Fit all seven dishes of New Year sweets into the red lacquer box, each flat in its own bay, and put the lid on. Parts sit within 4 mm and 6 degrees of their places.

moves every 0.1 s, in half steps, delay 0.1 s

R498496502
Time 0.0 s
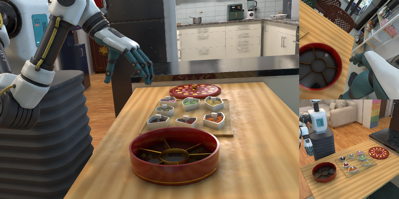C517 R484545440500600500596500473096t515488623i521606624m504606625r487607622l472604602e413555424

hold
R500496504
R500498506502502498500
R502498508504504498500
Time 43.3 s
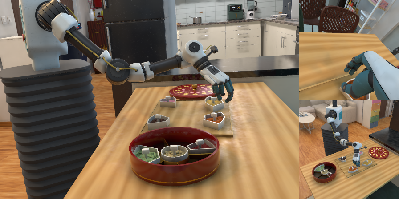C517 R569590536518598508561496421026t514526624i524566626m506567625r490541565l479539560e465558546

B507515565
B507513556
B505510544
B504507532
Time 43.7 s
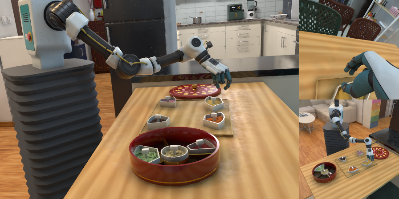C517 R576590579516598511574495433026t514526624i524566626m506567625r490541565l479539560e472558569

B502504517
hold
hold
hold
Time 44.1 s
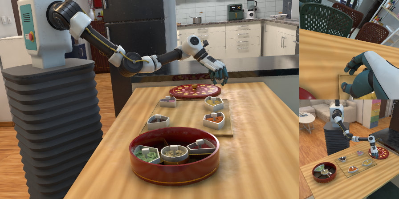C517 R577590594515598512578495438026t514526624i524566626m506567625r490541565l479539560e474558577

hold
hold
R488496484500518500500
R480496466500536502500
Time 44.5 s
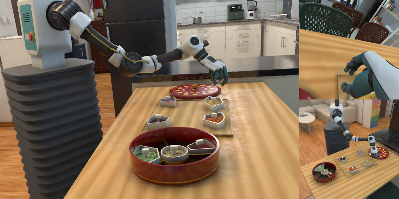C517 R577590593516598512578495438026t514526624i524566626m506567625r490541565l479539560e473558577

R474496450500552502500
R472494444502560502500
R468496440502564502500
R468500440502566504500
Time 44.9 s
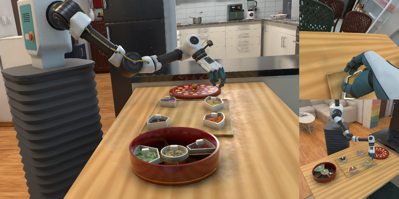C517 R572590584518598508554497416026t514526624i524566626m506567625r490541565l479539560e474558576

R468506440500566504500
R470512442502564502500
R474516452502552502500
R478514464500540502500
